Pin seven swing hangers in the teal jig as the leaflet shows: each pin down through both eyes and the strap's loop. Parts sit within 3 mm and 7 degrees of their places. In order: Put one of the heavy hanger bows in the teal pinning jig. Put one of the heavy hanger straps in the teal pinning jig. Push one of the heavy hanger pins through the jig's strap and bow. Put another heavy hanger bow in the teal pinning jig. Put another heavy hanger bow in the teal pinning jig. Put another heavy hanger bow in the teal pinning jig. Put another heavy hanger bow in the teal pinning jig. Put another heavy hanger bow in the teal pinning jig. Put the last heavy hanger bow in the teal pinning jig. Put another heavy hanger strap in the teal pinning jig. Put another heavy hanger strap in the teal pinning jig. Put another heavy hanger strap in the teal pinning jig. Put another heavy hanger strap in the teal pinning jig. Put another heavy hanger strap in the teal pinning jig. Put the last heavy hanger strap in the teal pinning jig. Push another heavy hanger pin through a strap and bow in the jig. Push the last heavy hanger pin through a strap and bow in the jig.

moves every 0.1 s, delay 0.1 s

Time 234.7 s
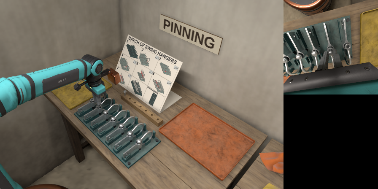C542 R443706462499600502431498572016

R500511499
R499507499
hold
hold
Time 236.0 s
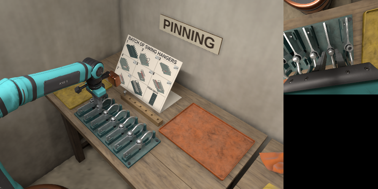C542 R443710462499600502430498572028

R514483514500494500500
R525488525500481500500
R534493534500467500500
R540497540500454499500
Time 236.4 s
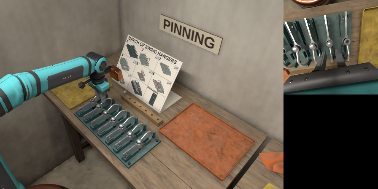C542 R449705467499600502423498563028

R543499543500447499500
R543499544500444499500
R543499543500446499500
R542500542500457499500
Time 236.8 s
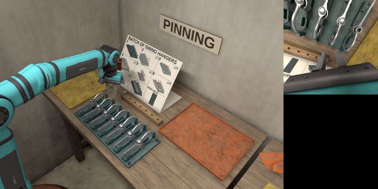C542 R462704481499600501401499510028

R539502539500470499500
R530507530500483500500
R520511519
R510512509
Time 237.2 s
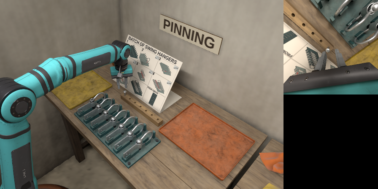C542 R474706493499600500403499477028

R504510503
R502507501
R500504500
R500501499
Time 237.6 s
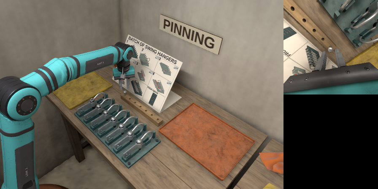C542 R476709495499600500403499476028

hold
hold
R500502497500501499500
R500506497
R499510497
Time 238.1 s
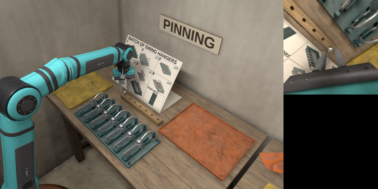C542 R476710495499600500403499476028

R499512497
R500510498
R500508498
hold
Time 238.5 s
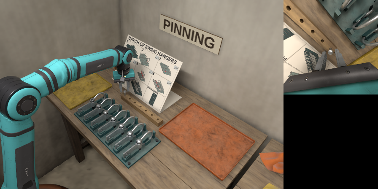C542 R476714495500600500403500477028

hold
hold
R500499499500500499472
hold
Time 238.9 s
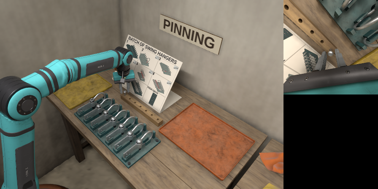C542 R476715494500600500403500477028

hold
R500499499500500500500
R500498499
R500493499
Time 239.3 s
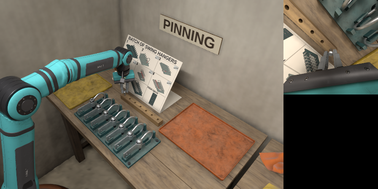C542 R476715495501600500403500477016

R499487499
R499478498
R499472498
R498468498
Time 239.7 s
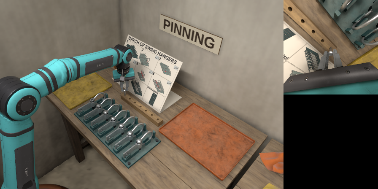C542 R476711494500600500403500477016

R496466497
R492472495
R490479494
R492488495
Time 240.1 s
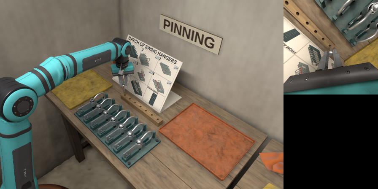C542 R474702494500600500403500477016

hold
R498497498
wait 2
R497492497
R493485495
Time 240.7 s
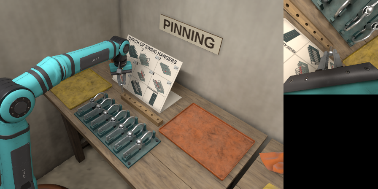C542 R473700493500600500403500477016

R481479490500501500500
R468477484500505500500
R460479480500518500500
R458481478501532500500
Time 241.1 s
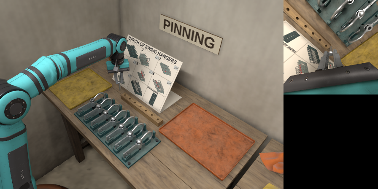C542 R469696491500600500403500477016

R457487478501546500500
R456491477500554501500
R456494477500557501500
R456496478500554500500
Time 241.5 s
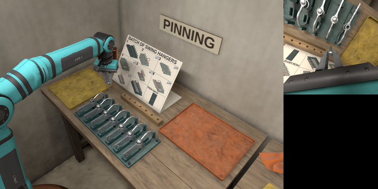C542 R454691484500600500402500521016

R455497477500543500500
R454499477500530500500
R461505480500517500500
R471511485
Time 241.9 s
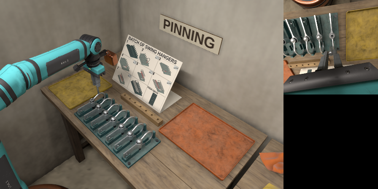C542 R440690477500600500426500567016

R484513491
R492511495
R497507497
R499504498
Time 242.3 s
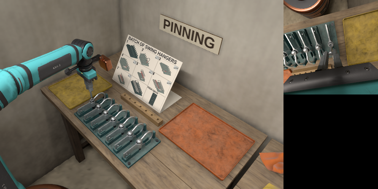C542 R433693473500600500431500572016

hold
R500500499
hold
hold
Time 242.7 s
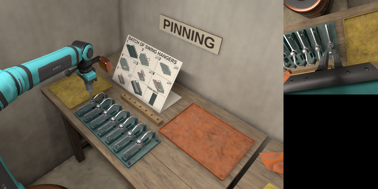C542 R432695473500600500431500572016

hold
R499501498501501501500
R499503498
R500507498502501501500
R500510498
R500514498
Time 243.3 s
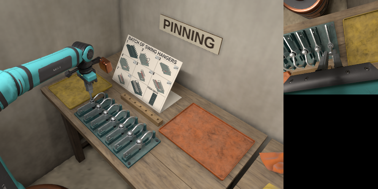C542 R432696473499600501431499573016

R499518498
R499521499
R500522499
R500520499
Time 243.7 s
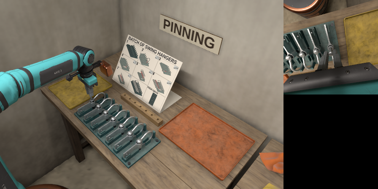C542 R432702473499600502431498573016

R500516499
R499513499
R499510499
R499507499
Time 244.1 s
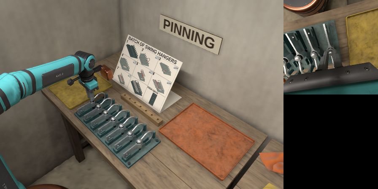C542 R432708473499600501431498573016

hold
hold
hold
R500499499500500500514
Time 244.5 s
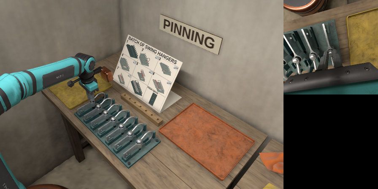C542 R432710473499600502431498573016

R500499499500500500512
hold
hold
R500497499
R500492499
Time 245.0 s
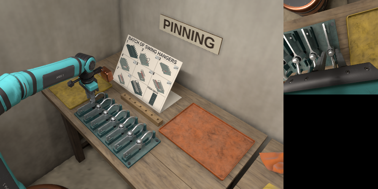C542 R432711473499600501431498573030

R500483499500500500540
R498467499500500500540
R496451499500500500540
R491436500500500500540
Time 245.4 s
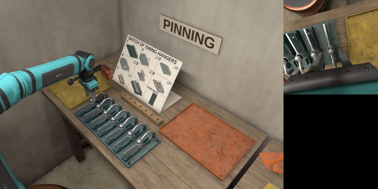C542 R432708473499600501431498573047

R487430501500500500538
R485435502
R485447502
R487463501
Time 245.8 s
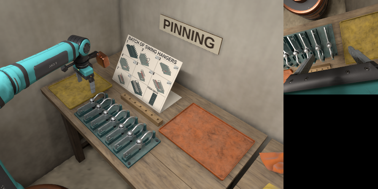C542 R429686474499600501431498573110

R490475501
hold
hold
R499497499
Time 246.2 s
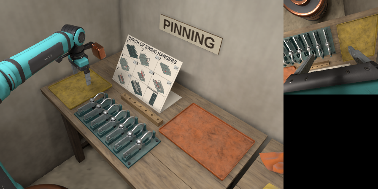C542 R425676474499600501431499573110

hold
hold
hold
hold
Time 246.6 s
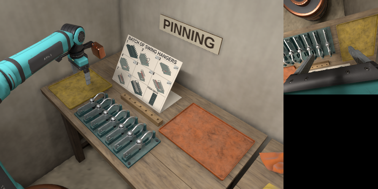C542 R425676474499600501431498573110

hold
hold
hold
hold
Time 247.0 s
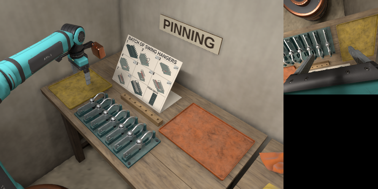C542 R425676474499600501431498573110

done
